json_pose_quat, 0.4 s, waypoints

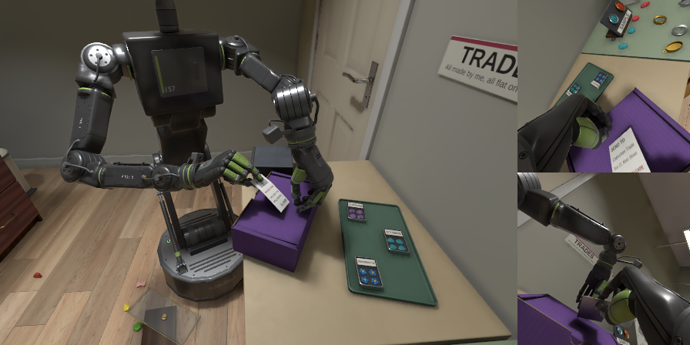R 564 37 140, 59 71 -39, 26 29 92, 0, tips 15 36 123, 17 49 124, 6 45 65, -10 42 58, -22 40 53. L 646 101 103, -19 -20 -96, -85 -46 27, 0, tips 14 -43 122, 23 -54 126, 4 -51 125, -13 -51 122, -27 -53 109. Base. Camera 981 -183 481, -73 39 -56, 47 88 0
{"right": {"position": [0.564, 0.037, 0.140], "rotation": [0.185, 0.287, 0.783, 0.521], "gripper": 0.000, "thumb": [0.015, 0.036, 0.123], "index": [0.017, 0.049, 0.124], "middle": [0.006, 0.045, 0.065], "ring": [-0.010, 0.042, 0.058], "little": [-0.022, 0.040, 0.053]}, "left": {"position": [0.646, 0.101, 0.103], "rotation": [0.136, 0.855, -0.500, -0.034], "gripper": 0.000, "thumb": [0.014, -0.043, 0.122], "index": [0.023, -0.054, 0.126], "middle": [0.004, -0.051, 0.125], "ring": [-0.013, -0.051, 0.122], "little": [-0.027, -0.053, 0.109]}, "base": [0.000, 0.000, 0.000]}

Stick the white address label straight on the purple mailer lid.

{"right": {"position": [0.570, 0.044, 0.141], "rotation": [0.153, 0.307, 0.773, 0.533], "thumb": [0.015, 0.039, 0.123], "index": [0.018, 0.046, 0.123], "middle": [0.006, 0.044, 0.066], "ring": [-0.010, 0.042, 0.059], "little": [-0.021, 0.040, 0.054]}, "left": {"position": [0.639, 0.101, 0.110], "rotation": [0.102, 0.774, -0.625, -0.023], "thumb": [0.013, -0.044, 0.122], "index": [0.022, -0.052, 0.125], "middle": [0.004, -0.051, 0.124], "ring": [-0.013, -0.052, 0.122]}}
